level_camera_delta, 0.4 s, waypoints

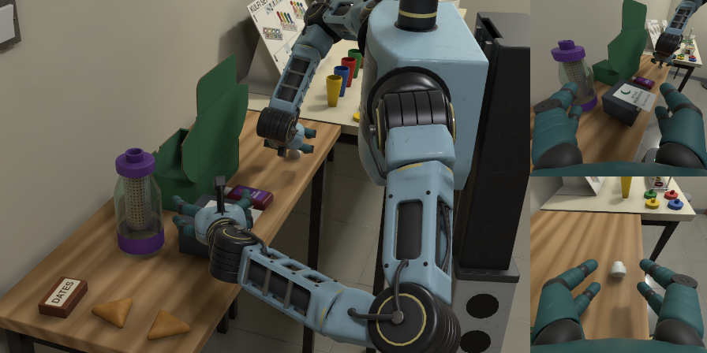R 81 762 1570, 21 56 80, 97 0 -26, 54, tips 19 -35 131, 19 36 131, -19 35 131, -19 -35 131. L -81 659 1083, -21 21 95, 98 0 21, 108, tips 19 62 131, 19 -62 131, -19 -62 131, -19 62 131. Base. Camera 827, 1 48 88, 100 -2 0

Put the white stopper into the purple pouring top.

R502506504502500499499t500500500m500501500r500499500 L500500501501500501501i500500500m500499501r500500500 B500500500
